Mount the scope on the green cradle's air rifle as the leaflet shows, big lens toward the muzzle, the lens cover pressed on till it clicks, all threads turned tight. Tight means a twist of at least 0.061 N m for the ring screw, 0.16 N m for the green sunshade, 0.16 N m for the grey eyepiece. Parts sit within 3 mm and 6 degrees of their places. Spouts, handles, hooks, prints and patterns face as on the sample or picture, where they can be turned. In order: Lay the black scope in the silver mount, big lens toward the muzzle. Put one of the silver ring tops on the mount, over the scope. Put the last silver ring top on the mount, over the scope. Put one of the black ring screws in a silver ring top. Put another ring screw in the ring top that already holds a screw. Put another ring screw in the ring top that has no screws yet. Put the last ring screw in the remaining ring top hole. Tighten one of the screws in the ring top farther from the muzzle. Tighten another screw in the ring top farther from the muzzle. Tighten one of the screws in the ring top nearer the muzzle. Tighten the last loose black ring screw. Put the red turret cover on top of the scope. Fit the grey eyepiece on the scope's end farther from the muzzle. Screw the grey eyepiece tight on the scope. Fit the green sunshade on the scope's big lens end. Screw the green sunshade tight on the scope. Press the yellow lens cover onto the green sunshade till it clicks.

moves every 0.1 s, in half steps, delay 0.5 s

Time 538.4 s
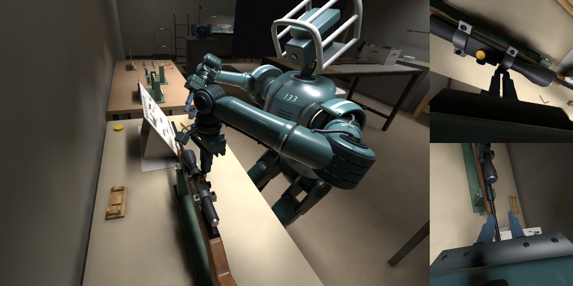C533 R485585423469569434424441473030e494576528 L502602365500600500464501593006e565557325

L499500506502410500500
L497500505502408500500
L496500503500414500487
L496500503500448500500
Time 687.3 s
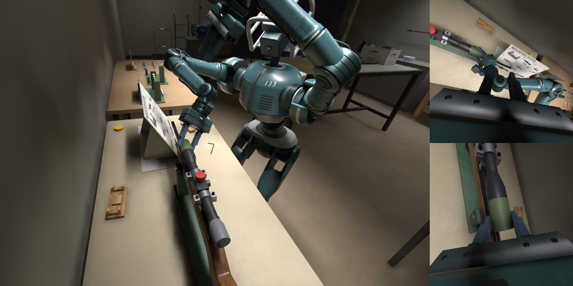C533 R484606396480575437418453469042e459556497 L496533411449586509455465582030e581529385

R505498503527500420500
R502498502523500433500
R502498502517500453500
R502498502512500472510
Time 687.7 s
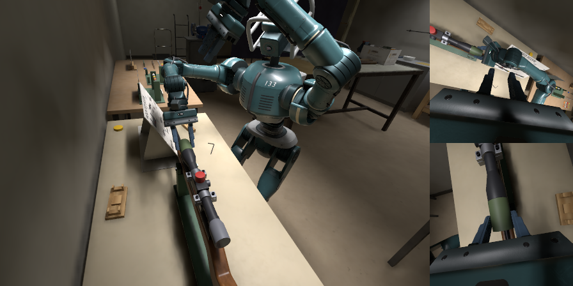C533 R485606396537583458409523466042e458568494 L495533411449586509455465582030e581529385

R500500502503500493507
R500502502496500513500
R500502500487500535500
R498502498482500552500
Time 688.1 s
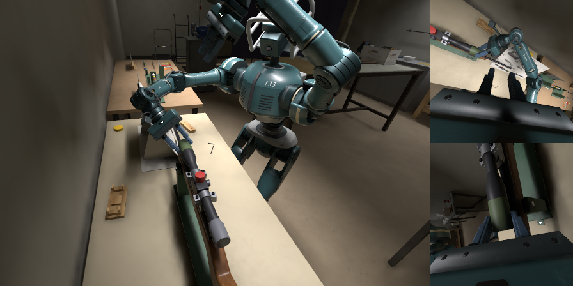C533 R485606397574561471433570476042e462578486 L495533410450586509454465582030e581529385

R496500499477500569500
R494502499471502584500
R494500499468502590500
R495498497467500595500
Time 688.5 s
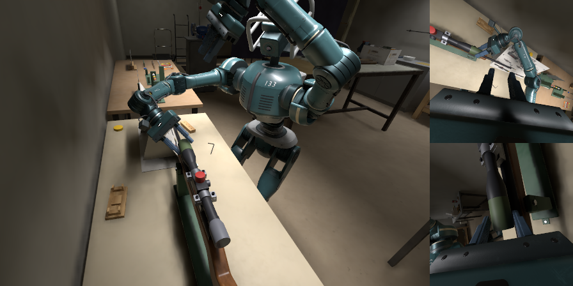C533 R485606397569566469428564474049e461577487 L495533411450586509455465582030e581529385

R495500497469498592500
R496500499470498588500
R496498499472500578500
R498494498475500567500
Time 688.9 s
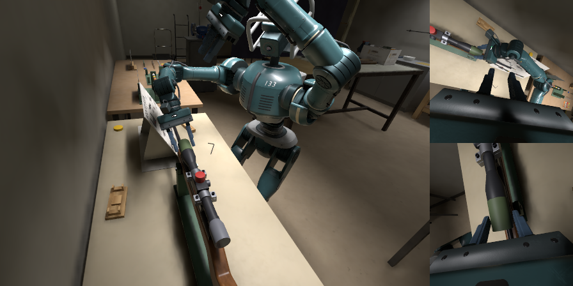C533 R484606397522585452406505467049e457564496 L495533411450586509455465582030e581529385

R498494498480500550500
R499496496487500533460
R500498498496502511460
R500500500505500491460
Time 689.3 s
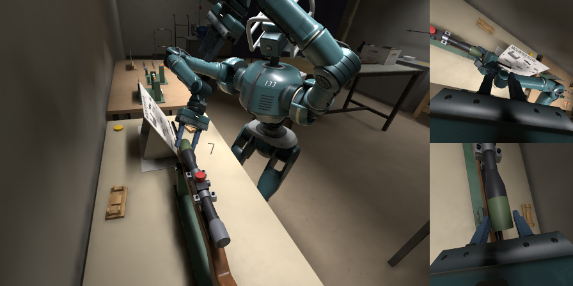C533 R483606396470568433425440472049e461552495 L495533411450586509455465582030e581529385

R498500500511500470490
R500502502518502450490
R500504502525502433490
R502502502527500420500
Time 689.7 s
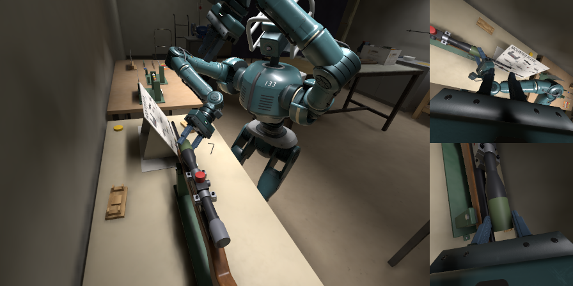C533 R484606396455552427443420479042e463552491 L495533411450586509455465582030e581529385

R502502502528500414500
R504500501530502410500
R505500503532502410500
R504500501532502410500
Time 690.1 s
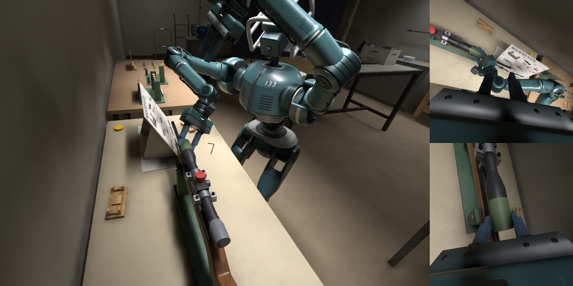C533 R484606396477573436420448470042e460553496 L496533411449586509455465582030e581529385

R504498501529502418500
R502498502525500429500
R502498502519500446500
R502498502513500465500
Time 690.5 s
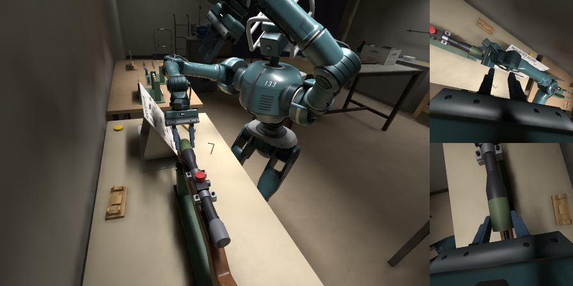C533 R485606397532584456408518466042e458565495 L495533410449586509455465582030e581529385

R500498502507500483500
R500500502503500493500
R500500502
hold
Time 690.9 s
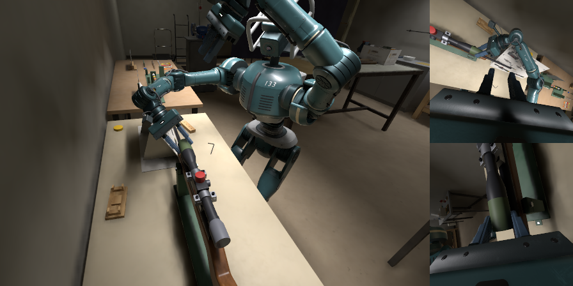C533 R485606397573562471432569475042e462577486 L495533410450586509454465582030e581529385

R500500502500500500500
hold
hold
R498500502497500509510
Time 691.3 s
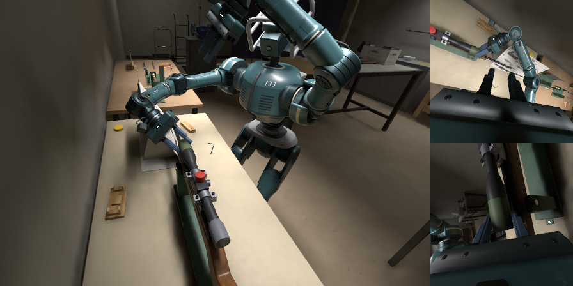C533 R486606397578556472438575477042e463579484 L495533410450586509455465582030e581529385

R498500500493500521507
R498500500486500541500
R498502498481500556500
R498502498476500573500
R496502499471500584500
R494500499468500588500
R496500499466500591500
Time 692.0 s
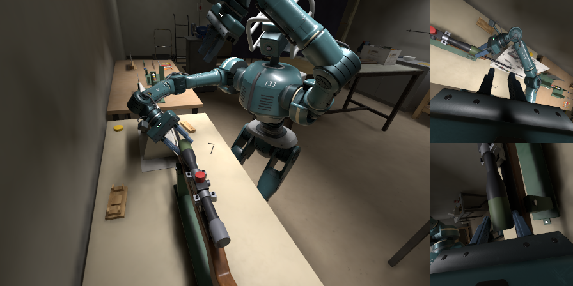C533 R485606397571564470430567475049e461576488 L495533411450586509455465582030e581529385

R496500499468500590500
R496498499472500586500
R496496499474500577500
R497496496476500565500
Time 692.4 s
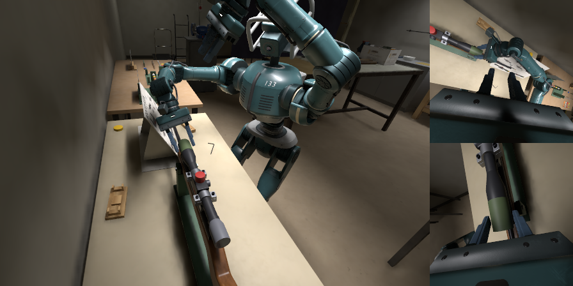C533 R484606397527585454407511466049e457562497 L495533411450586509455465582030e581529385

R499494496482500548500
R500496498487500531460
R498498498495500509460
R498500500504502489460e499492506
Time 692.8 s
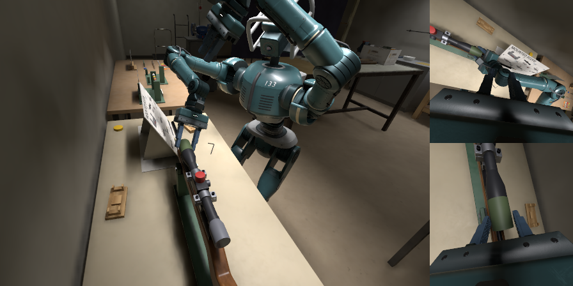C533 R484606397473571435422444471049e462550495 L495533411450586509455465582030e581529385

R498502500513502467490
R498504500520500448490
R500504500525500431490e473532533
R502504502527502420500
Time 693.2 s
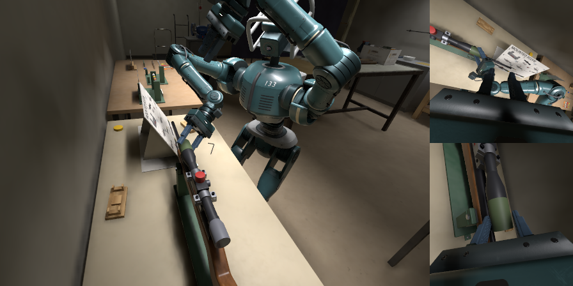C533 R484606396455551427444420479043e464550491 L495533411450586509455465582030e581529385

R502504502530502414500
R504502501532502410500
R504502501531502408500
R504502501532502410500
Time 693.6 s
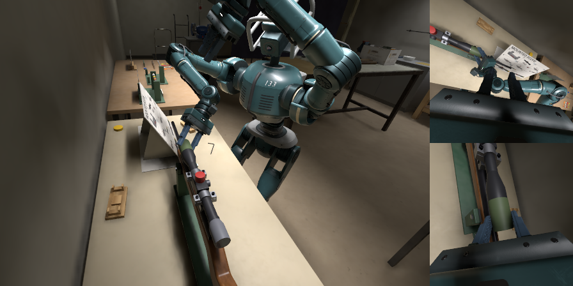C533 R484606396473570434423443471042e460552496 L496533411449586509455465582030e581529385

R504500501529500416500
R502496502524500427500
R502498502519500444500
R502502502512498462510
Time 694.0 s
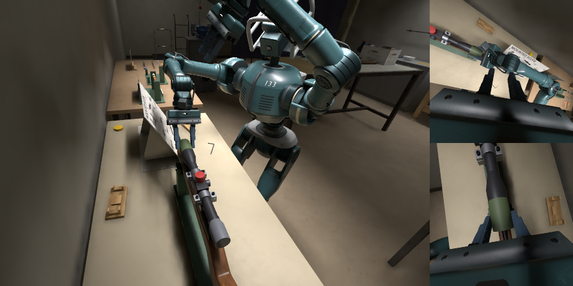C533 R485606396526585454407510466042e458565495 L496533411449586509455465582030e581529385

R504504501506500485507
R504504501499500506500
R500500500490500528500
R498502500483500547500
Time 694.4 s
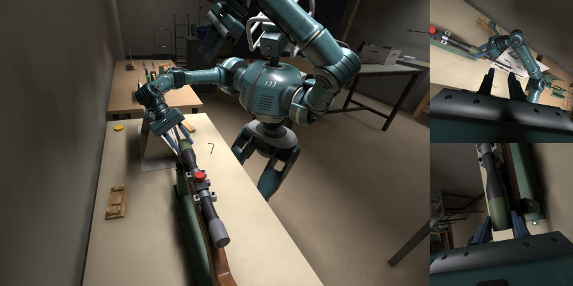C533 R485605397570565469428565474042e462576486 L495533411450586509455465582030e581529385

R496502499477500567500
R496502499473500580500
R496500499470500588500
R496500499469500592500
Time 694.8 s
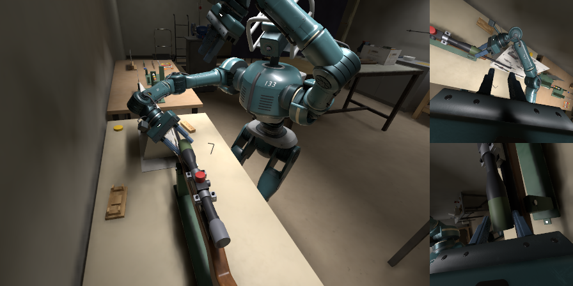C533 R485606397573562471432569476049e461576487 L495533411450586509455465582030e581529385

R496500499468500590500
R496500499470500586500e519444495
R496498499473500580500
R497496496475500571500
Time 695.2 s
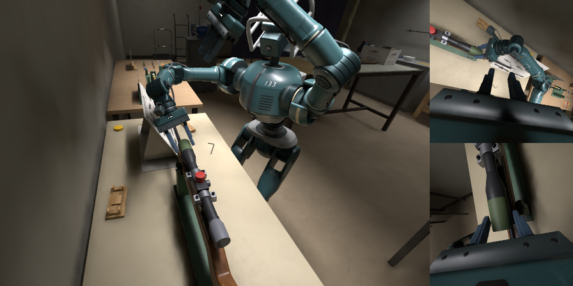C533 R484606397533584456408519467049e458563496 L495533411450586509455465582030e581529385

R497494496479500556500
R500494498486500539500
R500498498493500517460
R500500500501500496460
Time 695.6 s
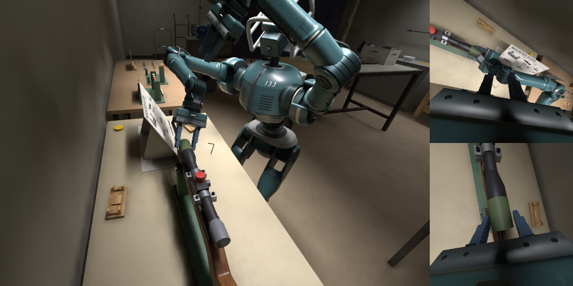C533 R484606397478574436419450470049e461550496 L495533411450586509455465582030e581529385

R498502500510500474460
R498502502517502455490
R500504502522502438490e477518532
R503502504526500425490e472540529
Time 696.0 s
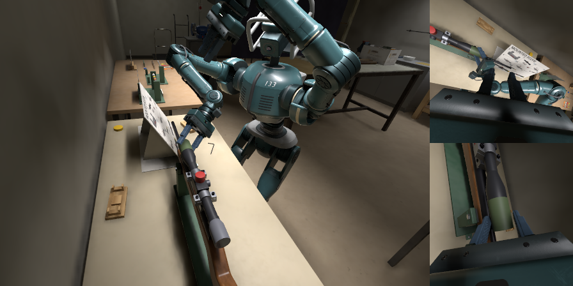C533 R484605396455552427443420479049e464550491 L495533411450586509455465582030e581529385

R505498503528500414500
R505494503529500408500
R505494503533500403500
R503498504531500404500
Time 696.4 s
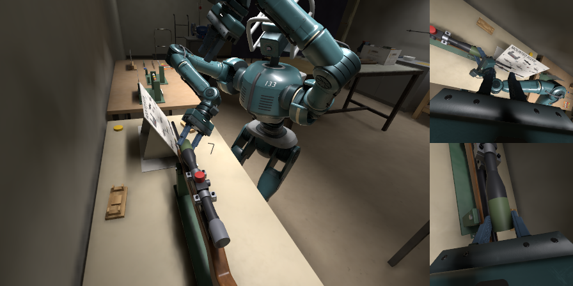C533 R483606396468567433426438473043e461552495 L495533410450586509455465582030e581529385

R504498501529500408500
R504502501526500423500
R502498502522500438500
R500494500515500455500
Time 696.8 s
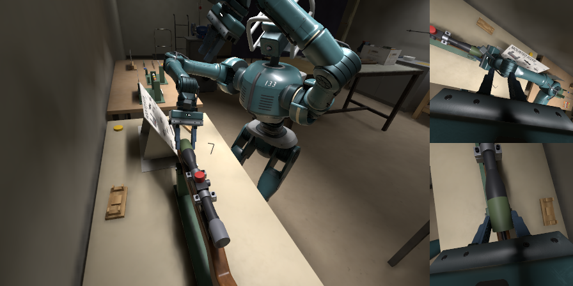C533 R485606396518586452406501466042e458564496 L496533411449586509455465582030e581529385

R498496498508502472500
R498498500504502485500
hold
hold
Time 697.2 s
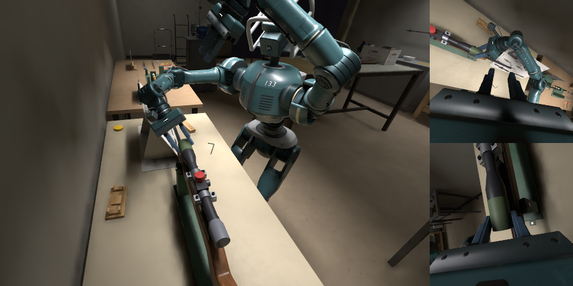C533 R486606397567568469426561473043e461577487 L495533410450586509454465582030e581529385

R500500500497500505510
R498500498493500517507
R498500498488500536500
R500500498482500554500
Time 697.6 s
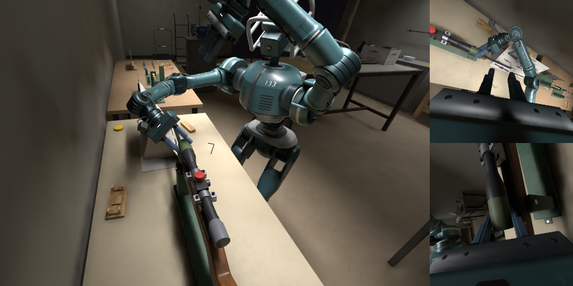C533 R486606397577558472436574477042e463579485 L496533411449586509455465582030e581529385

R498502500475500571500
R496502499471500584500
R496500499468500590500
R496498499468500590500
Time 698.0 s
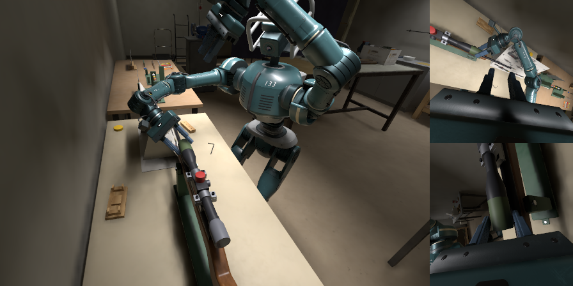C533 R485606397570564470429566474049e461576488 L495533411450586509455465582030e581529385

R494500499470500588500
R494500499470500586500
R498498498472500578500
R498494498477500567500
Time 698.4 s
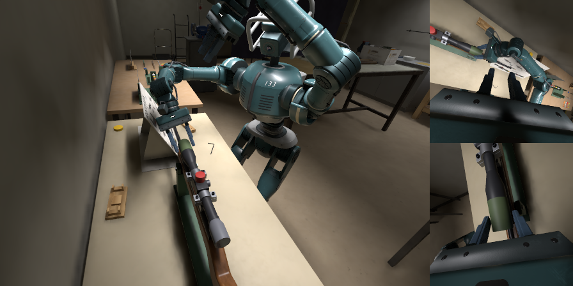C533 R484606396526585454406511466049e457562497 L495533411450586509455465582030e581529385

R497494496482500548500
R499494496487500531460
R500498498497500509460
R500502500506500487460
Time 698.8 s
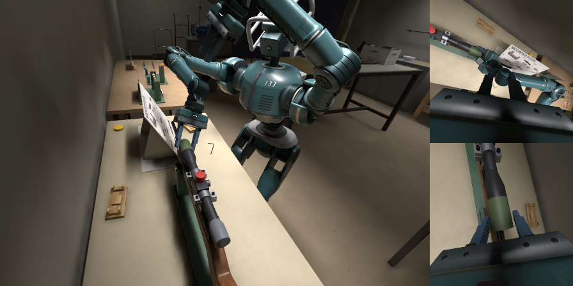C533 R484606397473571435422444471049e461550495 L495533411450586509455465582030e581529385

R498502500513500465490
R498504502518502448490
R500502502523502433490e477526530
R505500503527500420500e474548525
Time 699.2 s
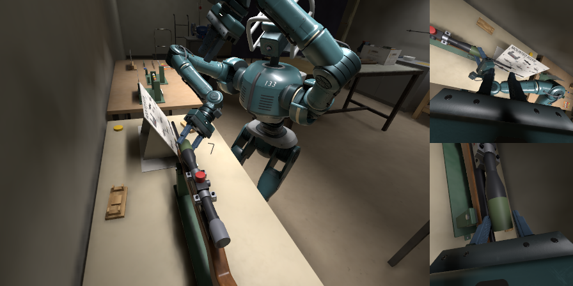C533 R484605396454551427444420479044e464550491 L495533411450586509455465582030e581529385

R507496503530500410500
R505496503531500406500
R505498503531500404500
R502502502531500406500
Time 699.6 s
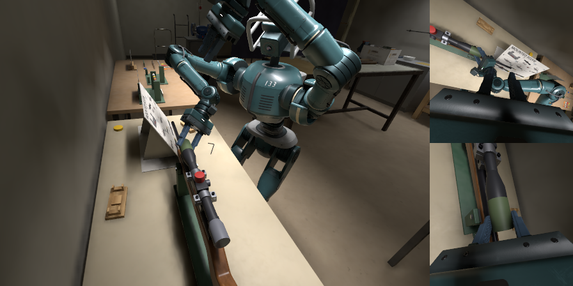C533 R483607396471570434423442472043e460553496 L495533410450586509455465582030e581529385

R504498501528500414500
R504502501526500427500
R502498502519500442500
R502502502512500462500
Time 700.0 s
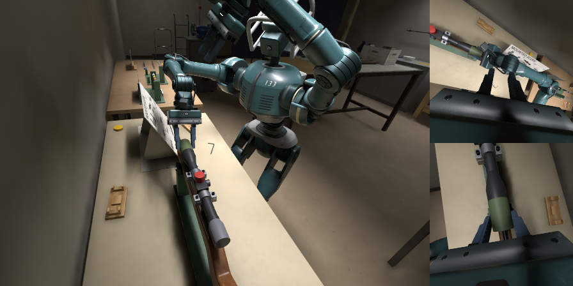C533 R485606397524585454406508466043e457566495 L496533411449586509455465582030e581529385

R504504501507500481500
R504504501505498491500
hold
hold
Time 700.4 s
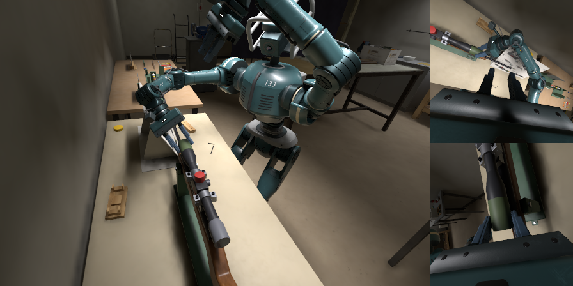C533 R485605397570565469428565474042e462577486 L495533411450586509455465582030e581529385

R502502502501500496513
hold
R502502502
hold
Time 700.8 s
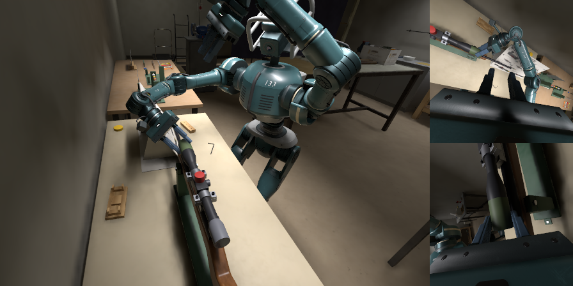C533 R485605397577557472436574477042e463579485 L495533411450586509455465582030e581529385

hold
hold
R496496501
R490490504
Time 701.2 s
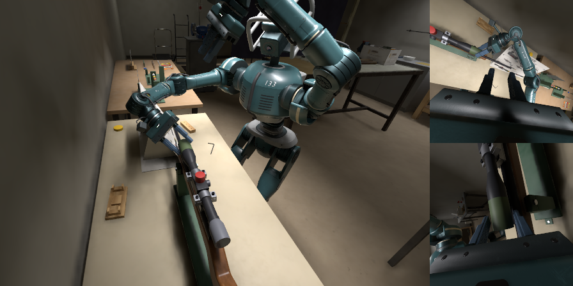C533 R485605397578557472437575477055e463579485 L495533411450586509455465582030e581529385

R481482507500500502500
R470474513
R462462518496500503500
R457450523493502505509
R454440528491504506500
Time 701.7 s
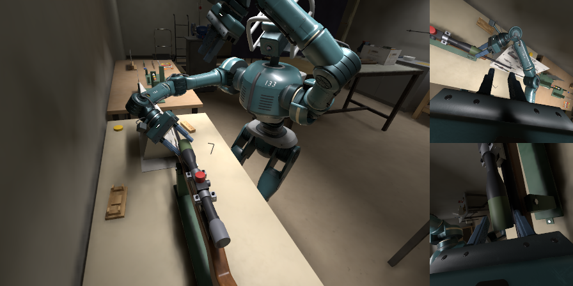C533 R485605397578556472438575477055e463579485 L495533411450586509455465582030e581529385

R451434534487506506500
R442434542483510509500
R435438547481512509500
R428452552481512509500
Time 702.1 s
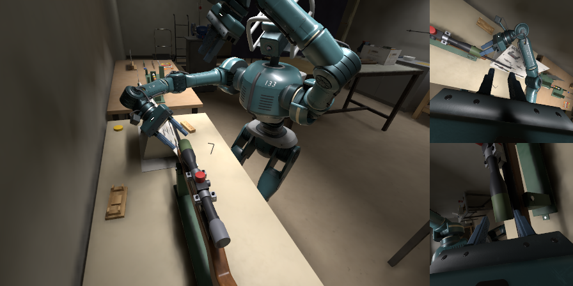C533 R478598400577557471436573476055e461574487 L495533411450586509455465582030e581529385

R422466553482514511500
R416480556484516511500
R414490559485516509500
R415502561487516508500
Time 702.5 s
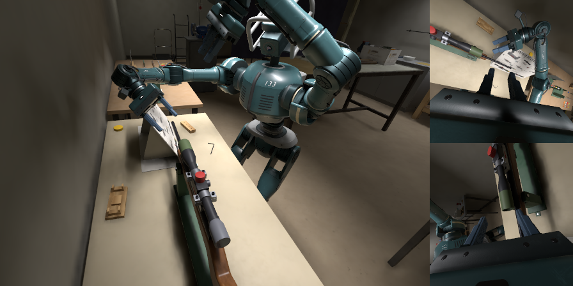C533 R466584408571558460430567473064e455569499 L495533411449586509455465582030e581529385

R413510561487516510500
R413516561489516510500
R415520563491518510500
R417524562491518510500
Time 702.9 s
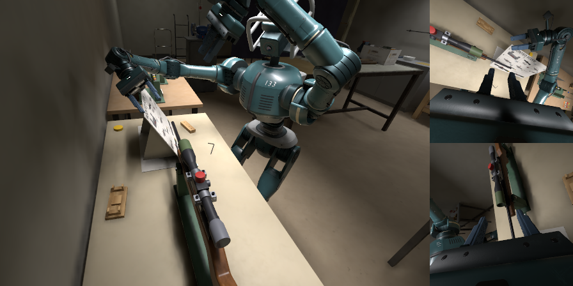C533 R448577421561557445422557473064e451569514 L495533411449586509455465582030e581529385

R417528564493518509500
R420532566493520509500e501508542
R422534566495520509500e505508540
R424534567496520511500e504508536
